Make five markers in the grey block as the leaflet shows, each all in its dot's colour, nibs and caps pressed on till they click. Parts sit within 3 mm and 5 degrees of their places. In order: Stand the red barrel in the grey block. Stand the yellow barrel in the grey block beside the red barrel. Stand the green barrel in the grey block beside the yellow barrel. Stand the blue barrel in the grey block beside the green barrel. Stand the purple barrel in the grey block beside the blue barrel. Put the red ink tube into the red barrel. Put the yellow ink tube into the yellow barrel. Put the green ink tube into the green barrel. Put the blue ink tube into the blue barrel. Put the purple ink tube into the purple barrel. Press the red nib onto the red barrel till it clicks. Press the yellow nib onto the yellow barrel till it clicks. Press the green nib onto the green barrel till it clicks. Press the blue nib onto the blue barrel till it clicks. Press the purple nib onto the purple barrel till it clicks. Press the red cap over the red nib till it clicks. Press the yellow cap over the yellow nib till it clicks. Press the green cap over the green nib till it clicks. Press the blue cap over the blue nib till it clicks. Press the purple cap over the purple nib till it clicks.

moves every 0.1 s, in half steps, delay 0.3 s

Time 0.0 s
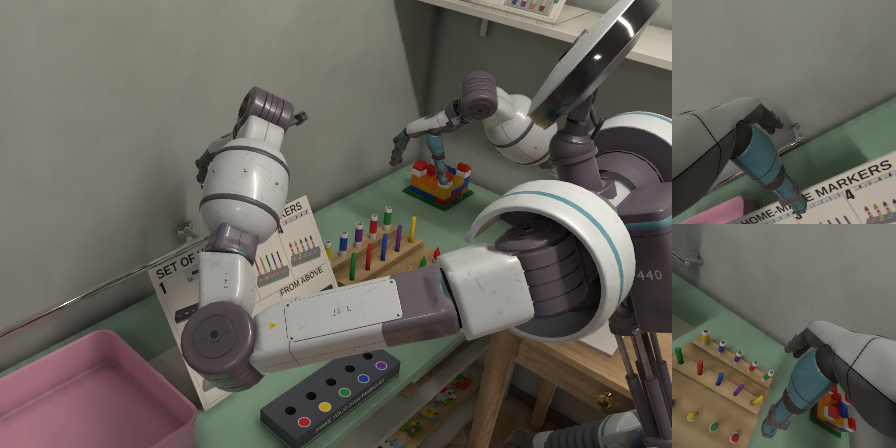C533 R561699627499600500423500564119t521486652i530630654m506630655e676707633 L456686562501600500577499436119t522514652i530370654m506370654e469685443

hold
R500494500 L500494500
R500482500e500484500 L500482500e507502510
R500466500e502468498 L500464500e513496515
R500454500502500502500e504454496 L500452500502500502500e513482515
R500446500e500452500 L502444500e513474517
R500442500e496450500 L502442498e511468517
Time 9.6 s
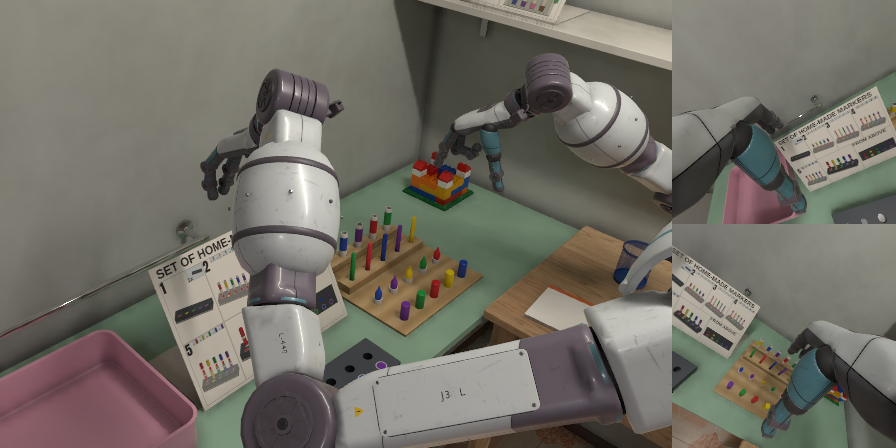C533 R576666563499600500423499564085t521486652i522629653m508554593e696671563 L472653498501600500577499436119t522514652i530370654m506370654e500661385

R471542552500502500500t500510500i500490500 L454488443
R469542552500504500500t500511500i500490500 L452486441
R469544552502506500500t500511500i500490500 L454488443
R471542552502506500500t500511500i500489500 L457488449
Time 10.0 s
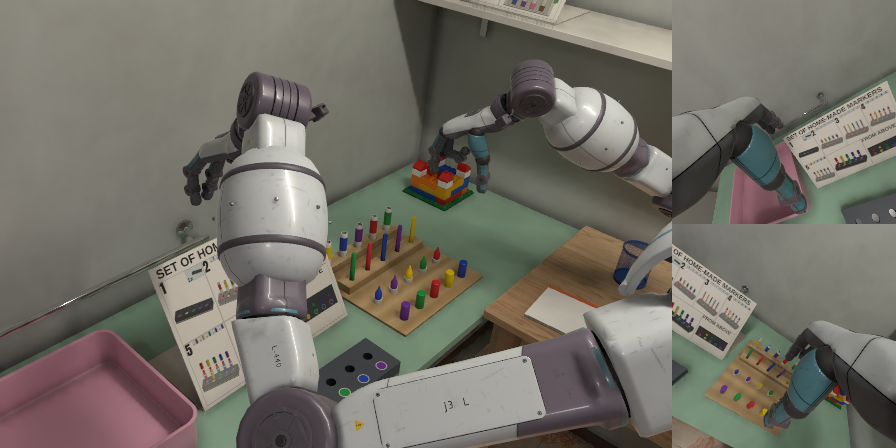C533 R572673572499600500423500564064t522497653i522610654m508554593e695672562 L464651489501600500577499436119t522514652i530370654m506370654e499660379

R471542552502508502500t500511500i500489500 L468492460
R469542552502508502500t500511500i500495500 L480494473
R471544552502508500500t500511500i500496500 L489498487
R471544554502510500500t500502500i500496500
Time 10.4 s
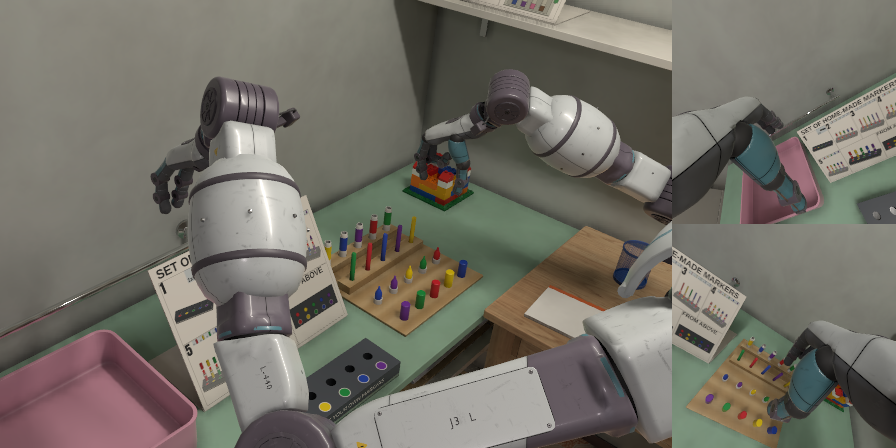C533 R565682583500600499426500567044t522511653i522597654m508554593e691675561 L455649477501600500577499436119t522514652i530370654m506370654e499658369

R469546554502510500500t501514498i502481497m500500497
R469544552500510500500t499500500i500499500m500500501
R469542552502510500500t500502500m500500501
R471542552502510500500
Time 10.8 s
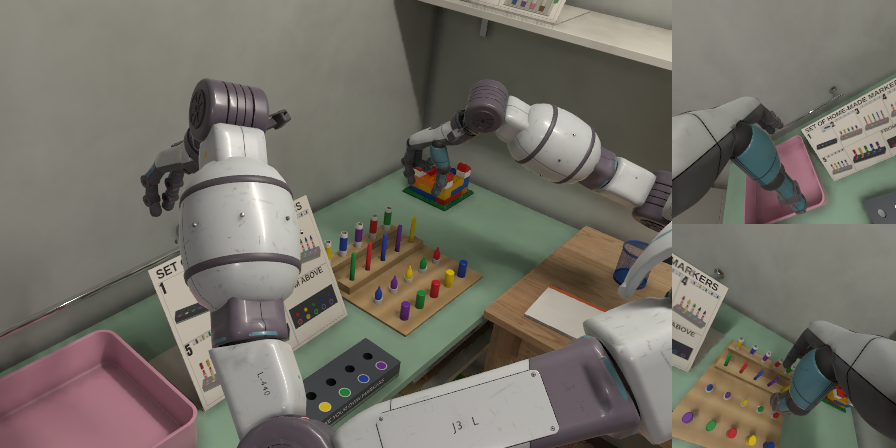C533 R558691595500600500430500572031t522521653i522591654m508554593e685678560 L453648475501600500577499436119t522514652i530370654m506370654e499657366

R471544550502508502500
R471544552502508502500
R469544552502508500500
R469544552502508500500
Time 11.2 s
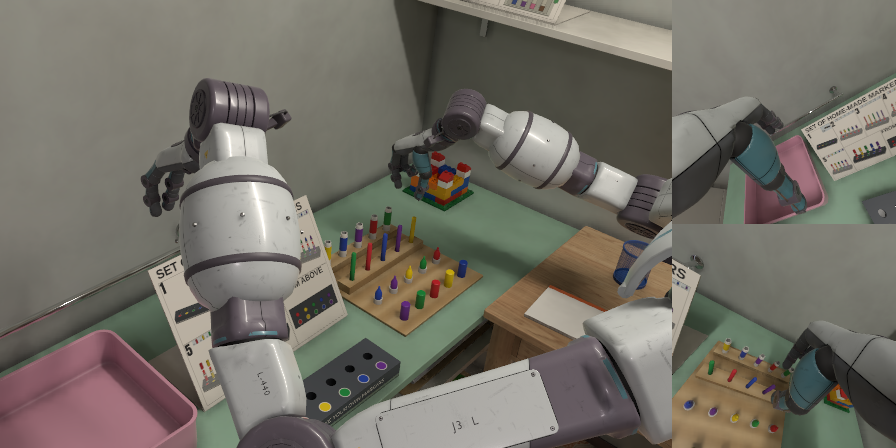C533 R552701606500600499436501577028t522524653i522590654m508554593e677680559 L453648475501600500577499436119t522514652i530370654m506370654e499657366

R471546550502506500500
R471546548502506502500
R471548548
R471550548502502500500e460494497
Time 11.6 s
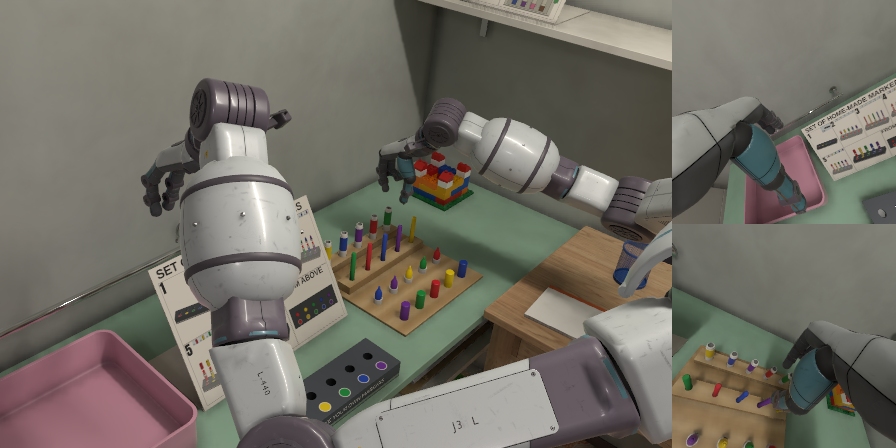C533 R545710618501600499440501580028t522524653i522591654m508554593e668681557 L453648475501600500577499436119t522514652i530370654m506370654e499657366

R475552545e462492498
R478550539
R486546525
R493536510
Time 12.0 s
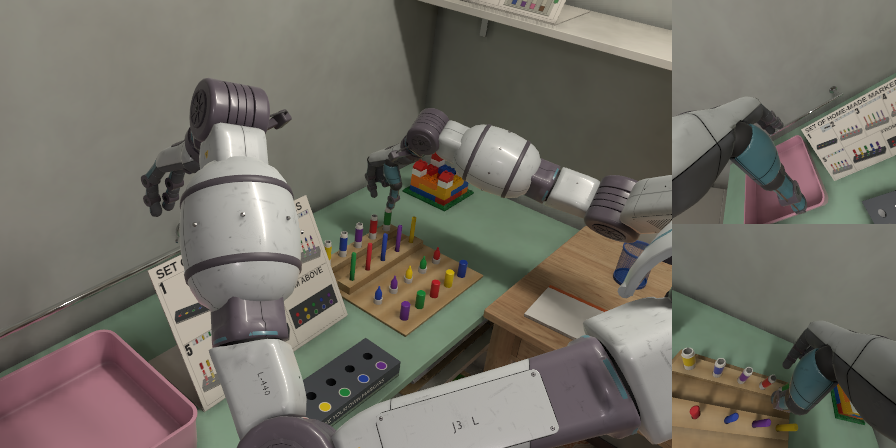C533 R539721629501600499442501581028t522524653i522591654m508554593e659681557 L453648475501600500577499436119t522514652i530370654m506370654e499657366

R498518502
hold
hold
hold
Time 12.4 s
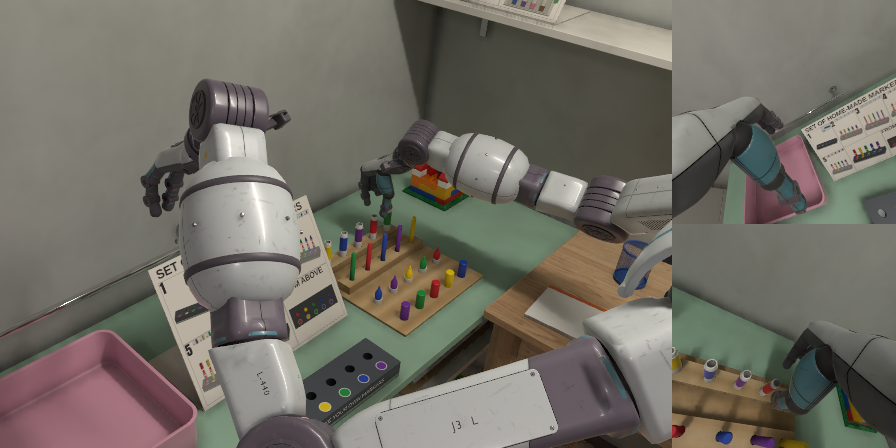C533 R536730633501600499442501581028t522524653i522591654m508554593e653681555 L453648475501600500577499436119t522514652i530370654m506370654e499657366

hold
hold
R500508500t500503500i500497500
R502520498t500505500i500496500
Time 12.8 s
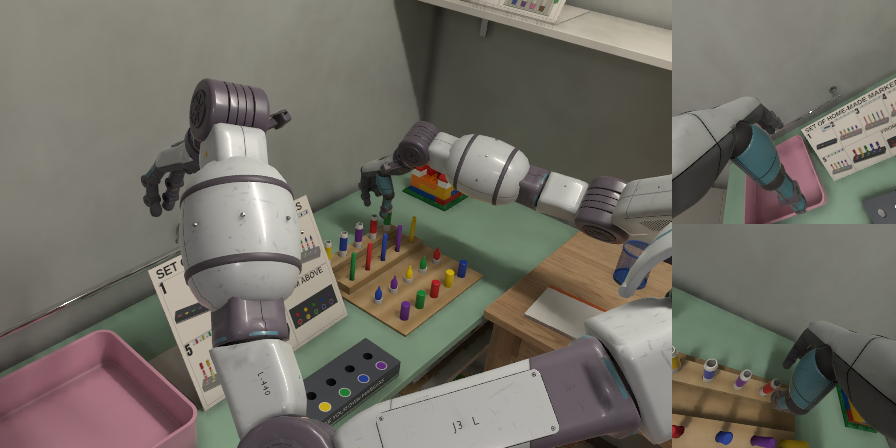C533 R536730633500600500442500581028t522524653i522591654m508554593e653681555 L453648475501600500577499436119t522514652i530370654m506370654e499657366

R502532496
R500538498t500504500i501496500
R500538498t500503500i501496500
R500534500t499503500i500496500
R500522500t500503500i500496500
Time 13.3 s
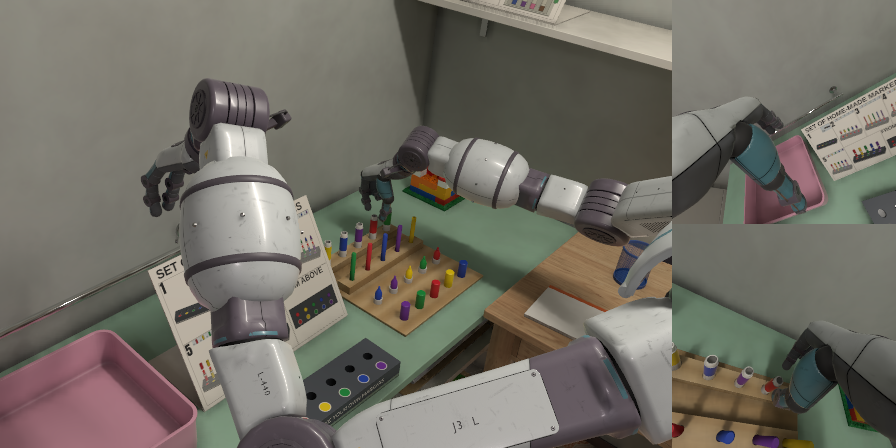C533 R537734633500600500442500581022t522528653i522588655m508554593e653682554 L453648475501600500577499436119t522514652i530370654m506370654e499657366

R500510500t500503500i500496500
R500504500t500503500i500496500
Rt500504500i501496500
Ri501496500
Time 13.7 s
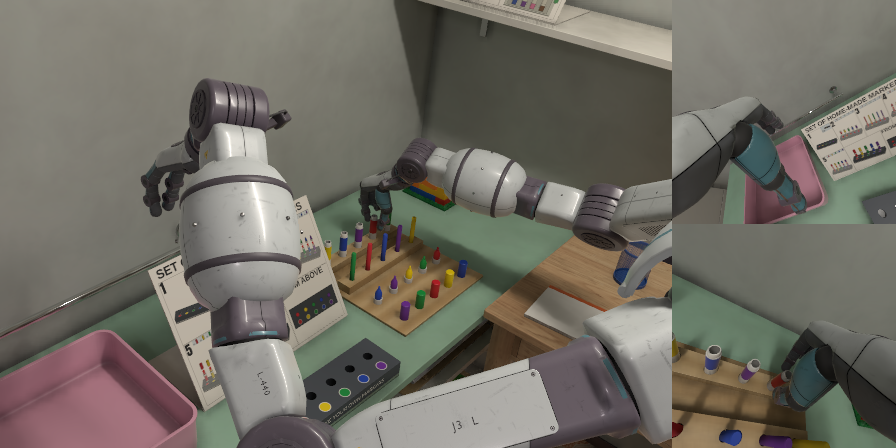C533 R537741633500600500442501581017t521532653i523583655m508554593e652684552 L453648475501600500577499436119t522514652i530370654m506370654e499657366

Rt500504500i501496500
Rt500504500i500496500
R500498500i500496500
R500488500t500501500i499500500
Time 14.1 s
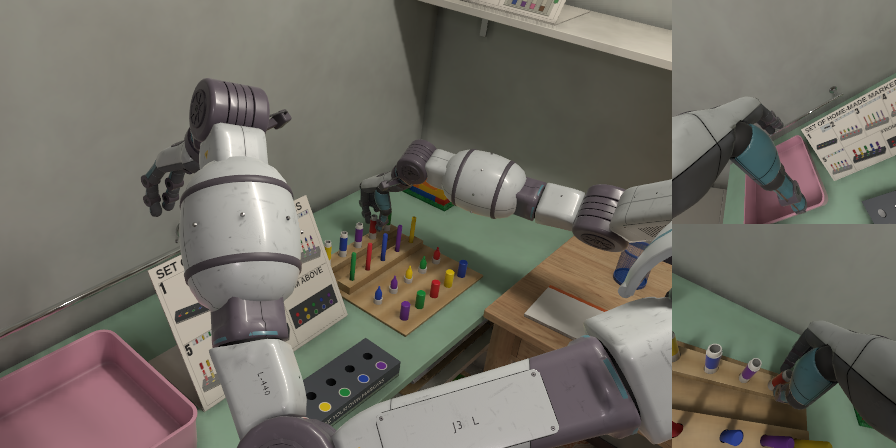C533 R537742633500600500442500581010t522536653i524578655m508554593e651684552 L453648475501600500577499436119t522514652i530370654m506370654e499657366

R500478500t500502499i500497499m500500499
R500464502t500506498i501494498m500500497
R500458500t500509498i501491498m500499496
R500460500i501492498m500500496
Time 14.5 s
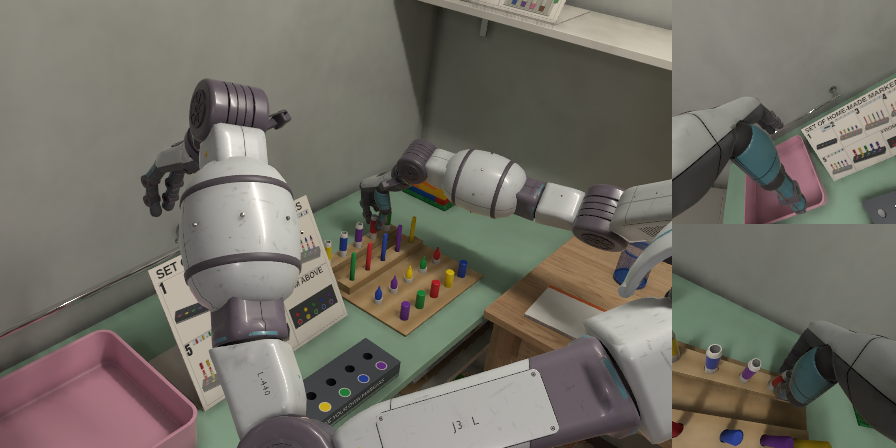C533 R537741632500600500442500581006t522538653i524576655m508554593e652684552 L453648475501600500577499436119t522514652i530370654m506370654e499657366

R500470498t501508498m500500496
R500484498t502509498i502491497m500500496
Rm500500496
Rm500500496
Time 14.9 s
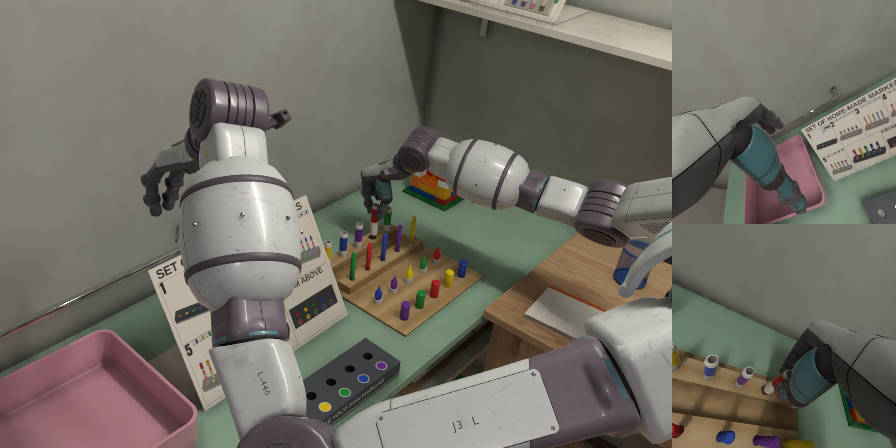C533 R537732633500600500442500581004t521539653i524574655m508554589e653682554 L453648475501600500577499436119t522514652i530370654m506370654e499657366

hold
R500496500m500500496
R498484498
R498468496e507490510
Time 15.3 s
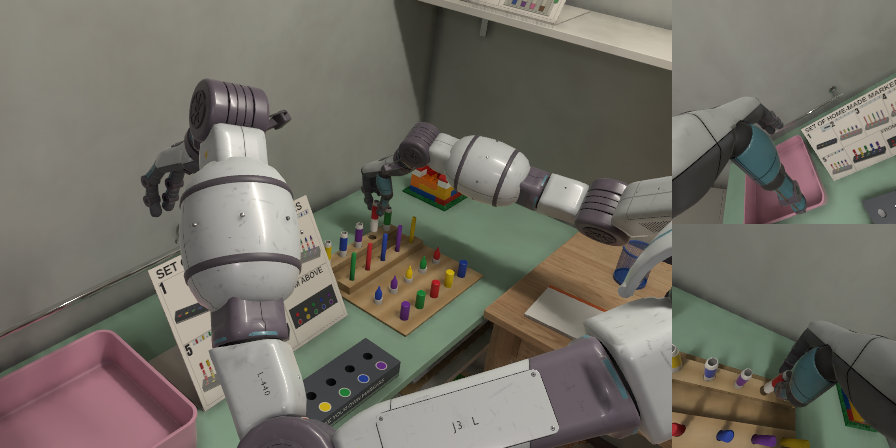C533 R537731632500600500442500581004t521539653i525574655m508554584e653682554 L453648475501600500577499436119t522514652i530370654m506370654e499657366

R493450482m500501498e509488511
R490438463
R482434441
R477446422500498500500
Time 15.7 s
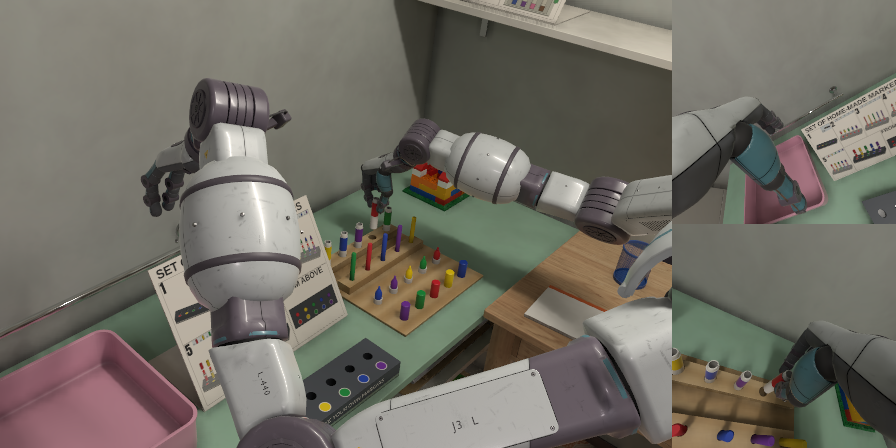C533 R536727632500600500442500581004t521539653i525574655m509554580e654681556 L453648475501600500577499436119t522514652i530370654m506370654e499657366

R472460408500496500500
R470470404500494500500
R470480402498492500500
R470486402498492498500e489512487
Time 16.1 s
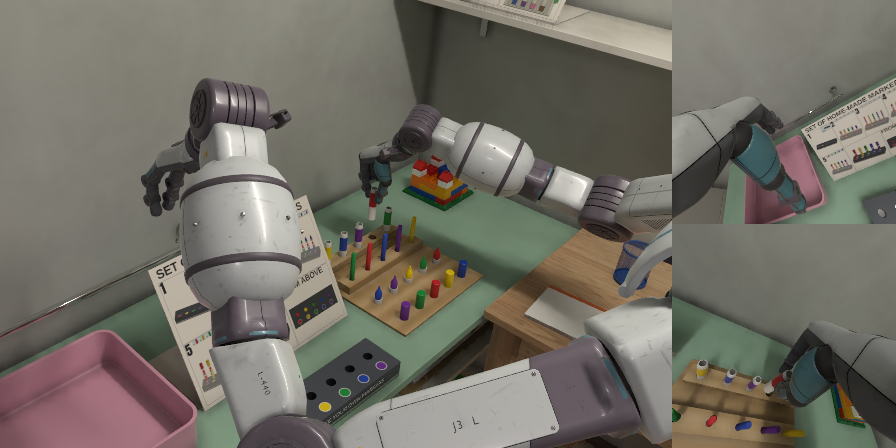C533 R533714620500600501442499581005t521539653i525574655m509555579e655681556 L453648475501600500577499436119t522514652i530370654m506370654e499657366

R470490400498492498500
R470492400500490500500
R470498398500490500500
R470500400498488498500
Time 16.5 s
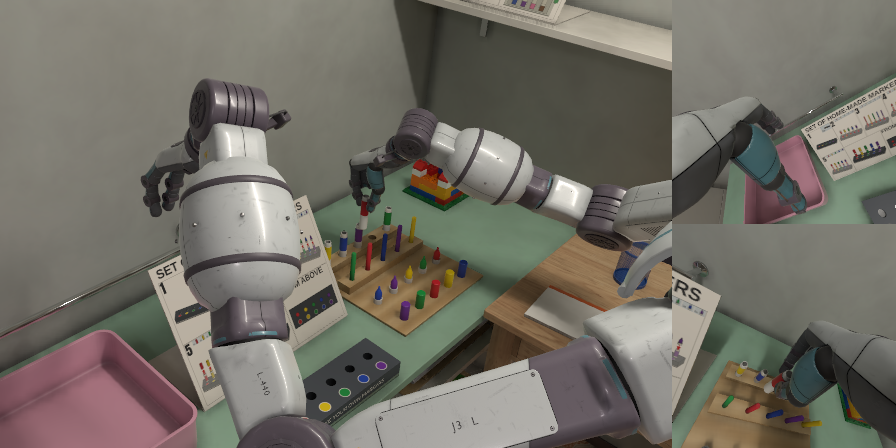C533 R527709599500600501438499578005t521539653i525574655m509555579e653684553 L453648475501600500577499436119t522514652i530370654m506370654e499657366

R470502400498488498500
R470504400500488500500e477514479
R470506400500488500500e475514478
R472504402500488500500e471514476
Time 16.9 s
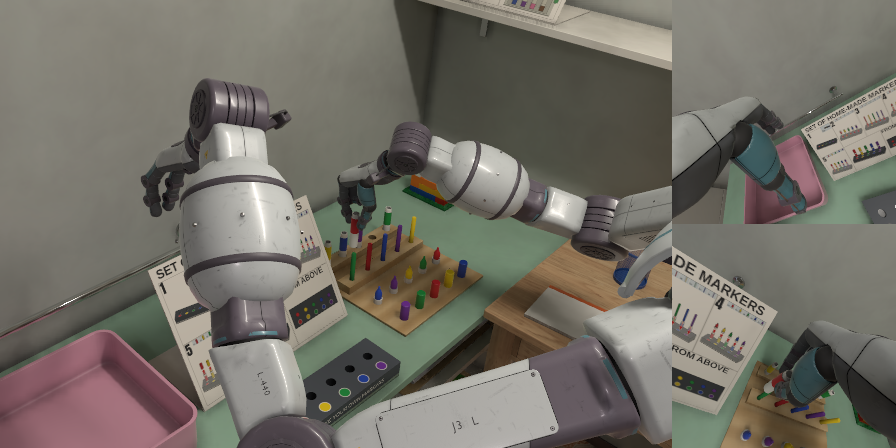C533 R520708577500600501432499573005t521539653i525574655m509555579e649689548 L453648475501600500577499436119t522514652i530370654m506370654e499657366

R470506400498488500500e470516472
R470508402500490500500e468516470
R470508400500490500500t503509498i500492498e466516468
R472510400500490500500e464516466
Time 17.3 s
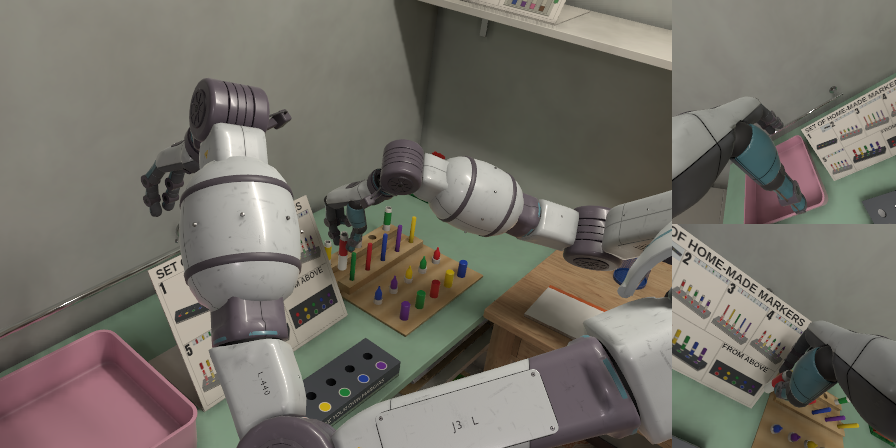C533 R514709555500600502425499567005t521539653i525574655m509555579e644692543 L453648475501600500577499436119t522514652i530370654m506370654e499657366

R472508400500490500500e462514464
R470508400498490500500e460512461
R470508402498492500500
R472510402500494500500
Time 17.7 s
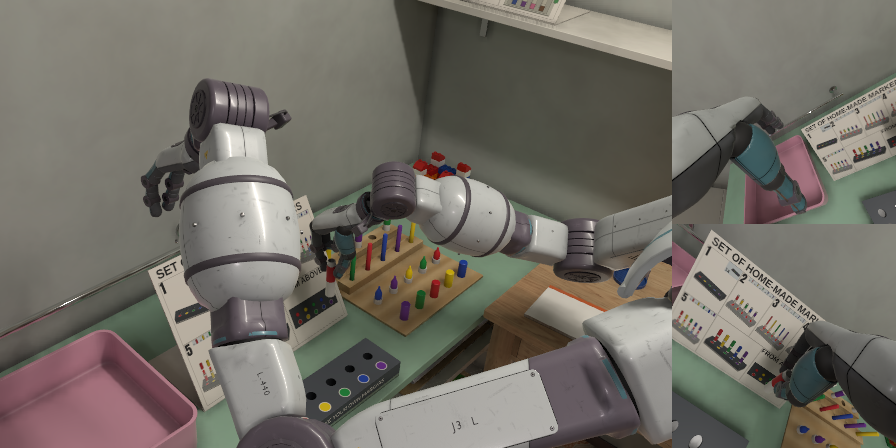C533 R507711533500600502420499561005t522540653i524575655m509555579e637696536 L453648475501600500577499436119t522514652i530370654m506370654e498657366

R472510400500494500500
R470510400500496500500
R470510400e455506451
R472512402e457504451
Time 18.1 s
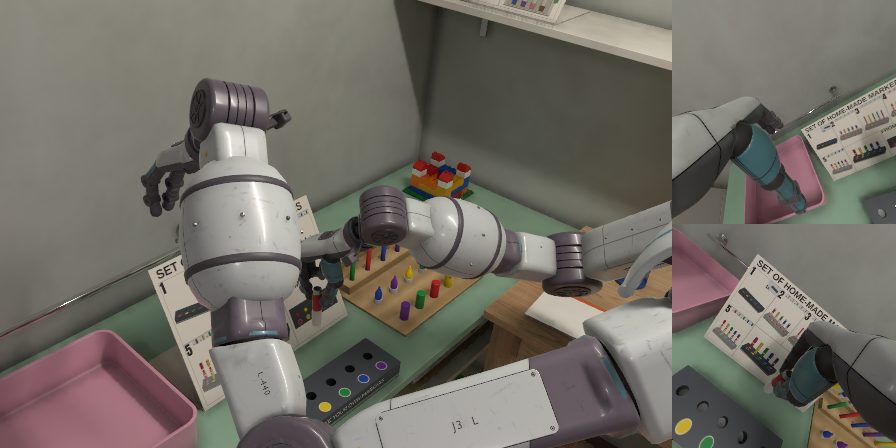C533 R501713511500600502417499556005t523540653i524575655m509555579e628699527 L453648475501600500577499436119t522514652i530370654m506370654e499657366

R474512410
R477514420t500508498
R484514443
R490514465
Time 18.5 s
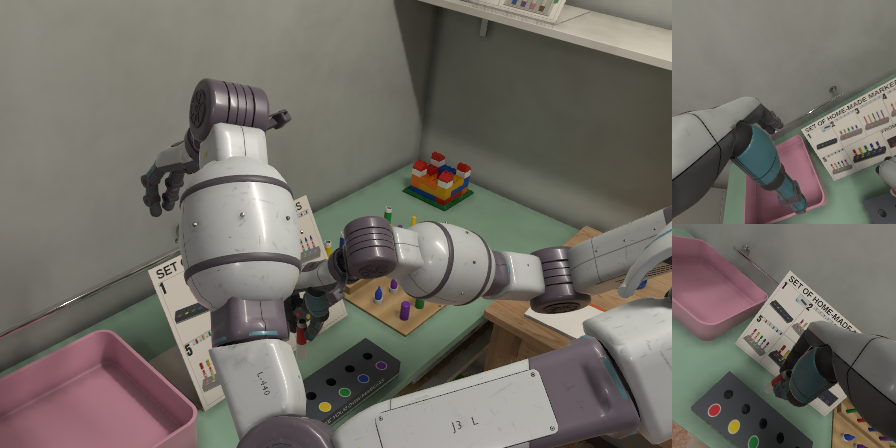C533 R494715490500600502416499554005t523540653i524575655m509555579e618700516 L453648475501600500577499436119t522514652i530370654m506370654e498657366

R497508486
hold
hold
hold
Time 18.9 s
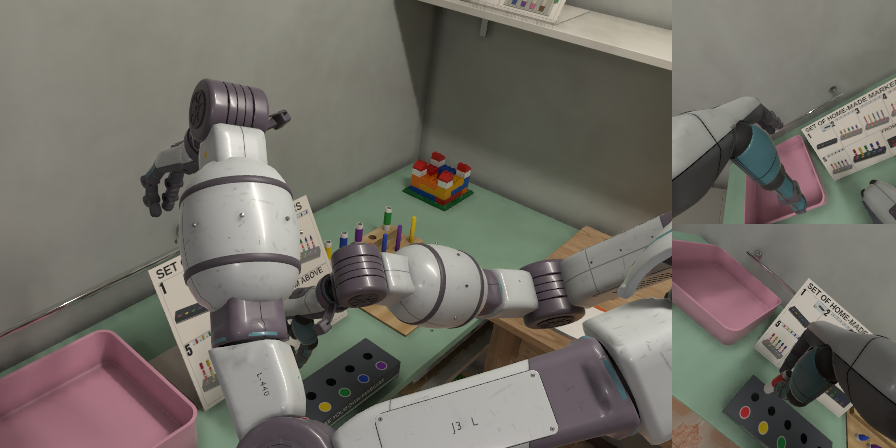C533 R490718476500600502416499554005t522540653i524575655m509555579e613702507 L453648475501600500577499436119t522514652i530370654m506370654e499657366

R500508500
R502518500
R504532498500500502500
R504542498e520512501
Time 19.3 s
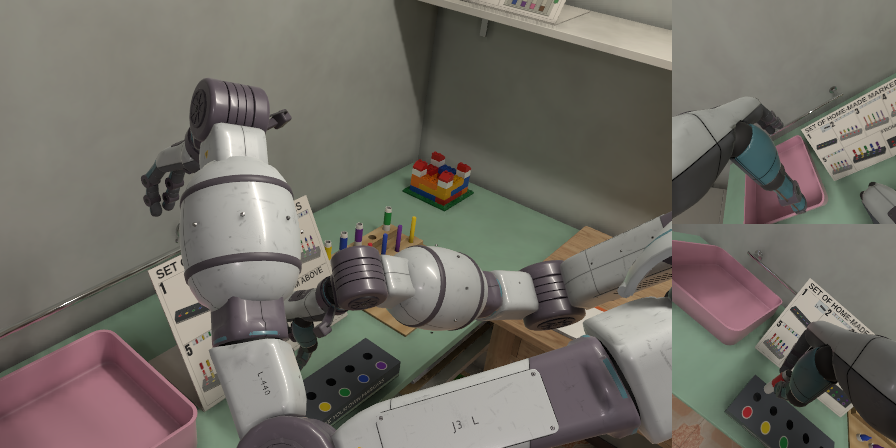C533 R491718476500600502416499554005t522540653i524575655m509555579e613702507 L453648475501600500577499436119t522514652i530370654m506370654e499657366

R504548500500500502500e518512501
R502542502e516510499
R502536500
R500524500
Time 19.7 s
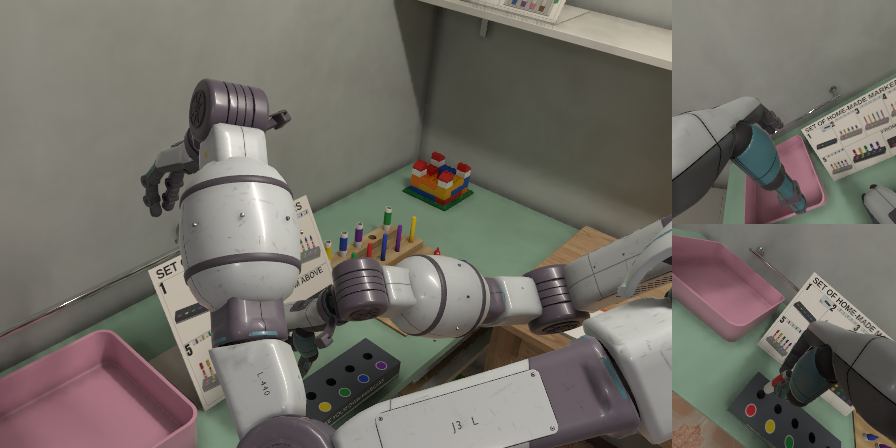C533 R491725476499600502416498554005t522540653i524575655m509555579e616704506 L453648475501600500577499436119t522514652i530370654m506370654e499657366

R500514498
hold
R500498500
hold
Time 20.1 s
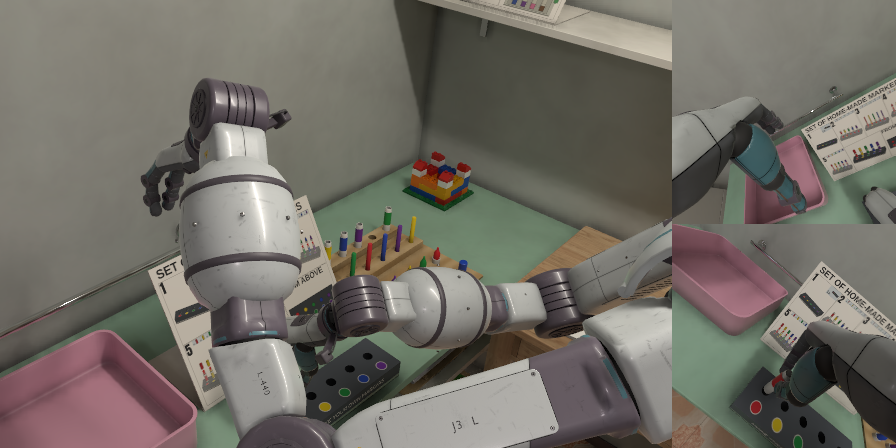C533 R491733476499600502416498554005t522540653i524575655m509555579e619706506 L453648475501600500577499436119t522514652i530370654m506370654e499657366

hold
R500504500
R500508500
R500514500502500500500
R500518500
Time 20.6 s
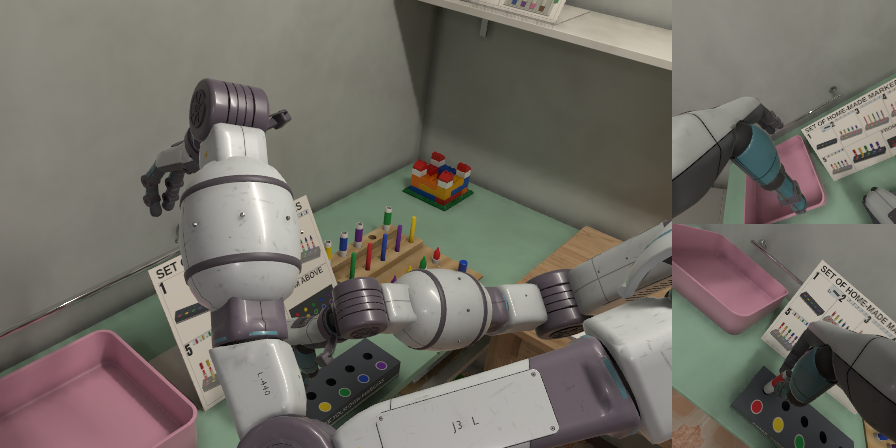C533 R491733476499600502416498554005t522540653i524575655m509555579e619706506 L453648475501600500577499436119t522514652i530370654m506370654e499657366

R500526500
R500532500
R500528500
R500520500
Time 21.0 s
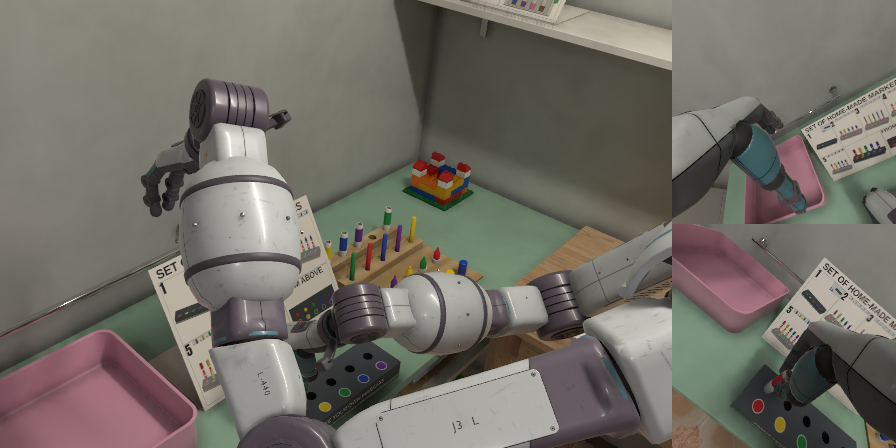C533 R491736476498600503416497554005t522540653i524575655m509555579e619707505 L453648475501600500577499436119t522514652i530370654m506370654e499657366

hold
hold
R500500500
hold
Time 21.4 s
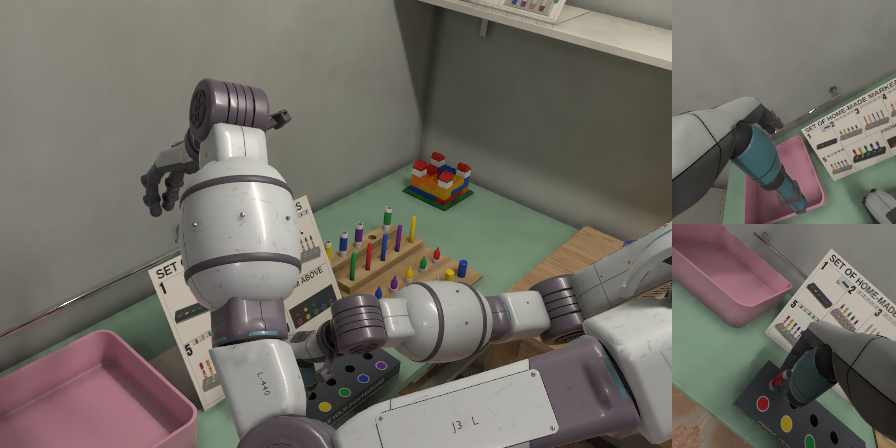C533 R491742476499600503416497554005t522540653i524575655m509555579e621708504 L453648475501600500577499436119t522514652i530370654m506370654e499657366

Rt500506499i501493498
Rt500502499i500498499
R500502500t501500500i500501500
Rt501500500
R500500500t500499500i500501500
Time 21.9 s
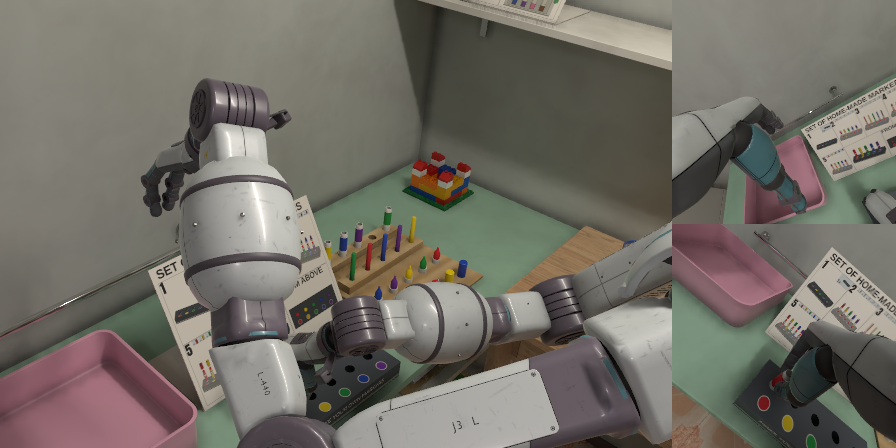C533 R491742476498600503416497554005t522540653i524575655m509555579e621708504 L453648475501600500577499436119t522514652i530370654m506370654e499657366

R500498500t500499500i500501500
R500496500t500497500i500503500
R500484500t500493500i499508500m500499503
R500470502t500490500i499510500m500500505e491490511
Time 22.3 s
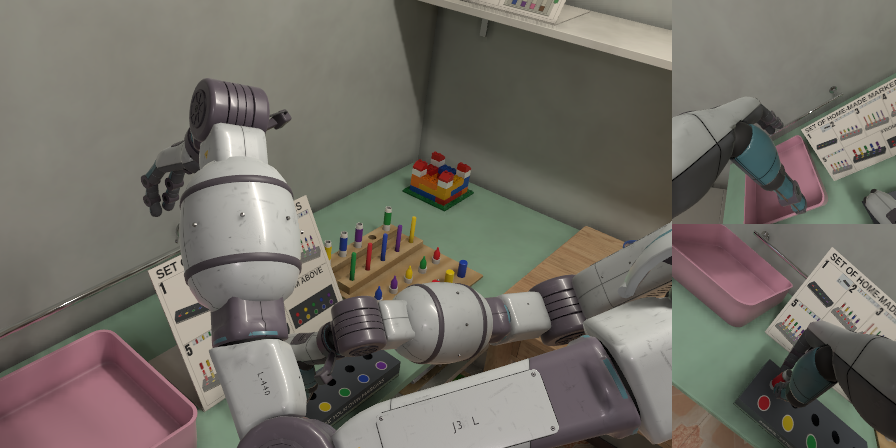C533 R491742476498600503416497554007t522538653i524576655m509555579e621708504 L453648475501600500577499436119t522514652i530370654m506370654e499657366

R499452508t500489500i499511500m500497507
R503440518i499508500m500499509
R505438546t500497500m500501508
R507442575500502500500m500502506
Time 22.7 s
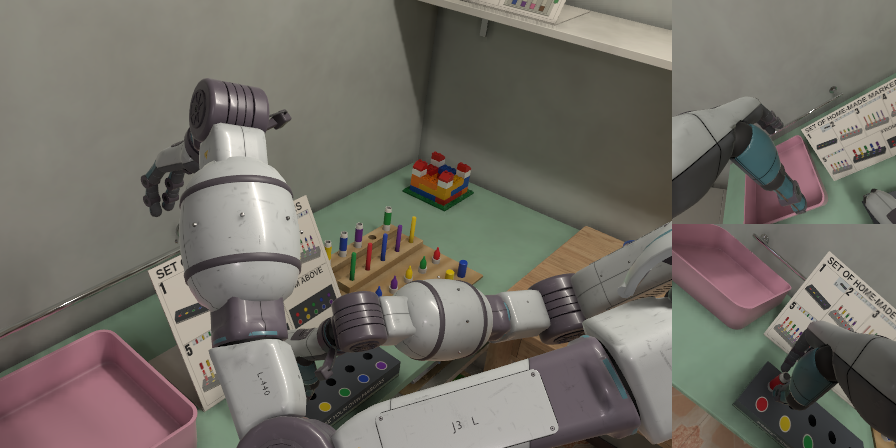C533 R491739476498600503416497554017t522532653i523584655m509555581e620707505 L453648475501600500577499436119t522514652i530370654m506370654e499657366

R510446589498504498500m500500503e509476553
R510448593498506498500m500500502e509474555
R510448593500506500500e511476551
R510450591500508500500e511478545
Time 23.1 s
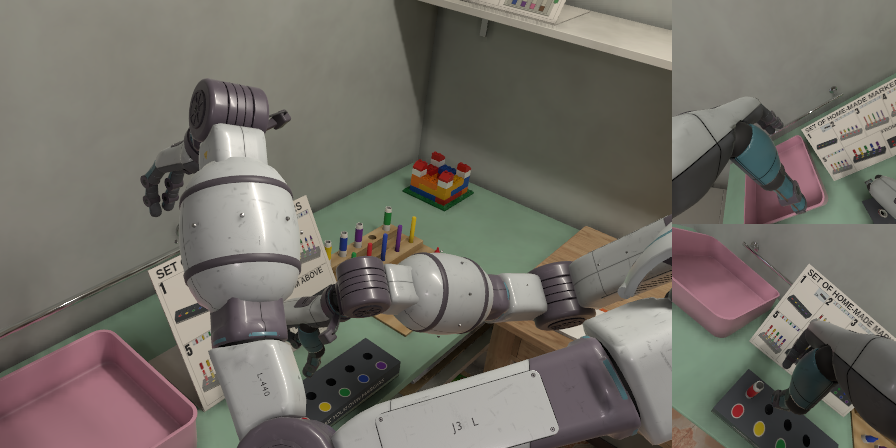C533 R492726485498600503416497555028t522525653i522592655m509554591e620704511 L453648474501600500577499436119t522514652i530370654m506370654e499657366

R510450593500510500500e507474543
R510452593500510498500
R510452593500510498500
R510452593500510500500
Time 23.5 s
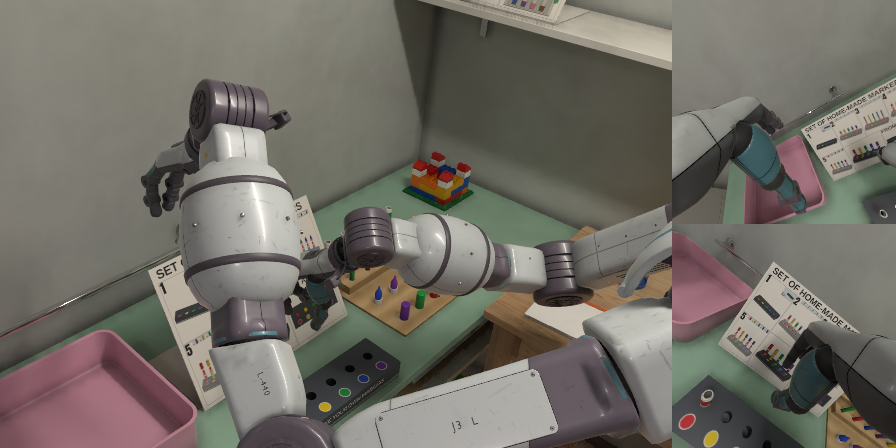C533 R495714506498600502419498559028t522525653i522592655m509554593e622699522 L453648475501600500577499436119t522514652i530370654m506370654e499657366

R510452593500510500500
R510452593500512500500
R512454595500512500500e504466538
R512456595500512500500e505464540
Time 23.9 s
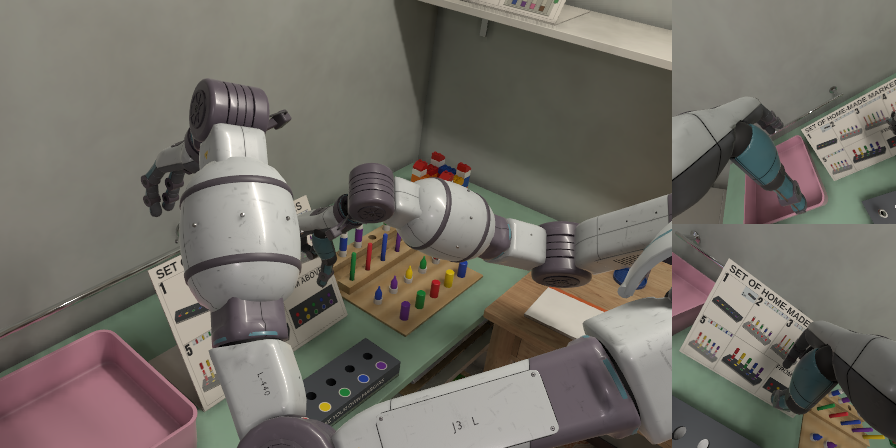C533 R497703526499600501424498565028t522525653i522592655m509554593e624693531 L453648475501600500577499436119t522514652i530370654m506370654e499657366

R512462597500512500500
R510466597500510500500
R512472601500510498500
R512480603500510500500
